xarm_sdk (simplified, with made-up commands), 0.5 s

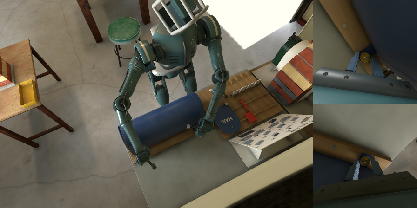R 470 -461 793, -30 1 -95, 52 -84 -17, 34. L 473 -71 793, -29 0 -96, -71 67 22, 34. Base. Camera 825 -420 2023, -47 13 -87, 42 90 -9
right.set_servo_cartesian([469.8, -460.6, 793.1, -170.0, 14.2, 34.2])
right.set_gripper_position(262)
left.set_servo_cartesian([473.4, -70.9, 793.0, 167.1, -11.2, -130.6])
left.set_gripper_position(260)
base.move(0.0, 0.0, 0.0)

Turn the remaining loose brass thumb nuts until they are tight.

right.set_servo_cartesian([469.6, -460.6, 792.8, -167.9, 12.2, 45.4])
left.set_servo_cartesian([472.6, -71.1, 793.2, 165.4, -8.6, -119.6])
base.move(0.0, 0.1, 0.0)
